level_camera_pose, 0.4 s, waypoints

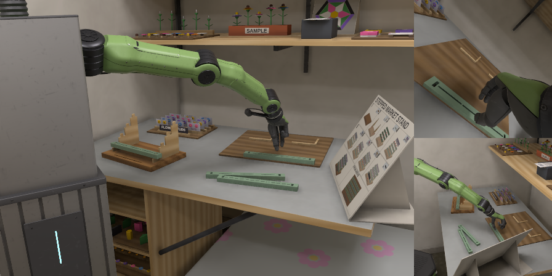R 254 495 1459, 13 99 -4, 39 -1 92, 31, tips 15 24 124, 23 70 125, 7 70 126, -10 40 66. Base. Camera 559, -1 30 95, 100 3 0
R564624615513599496539499592031t500500500i500500500m500500500r500500500 B500500500

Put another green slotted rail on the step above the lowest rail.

R563625613513599495540500592031r500500499
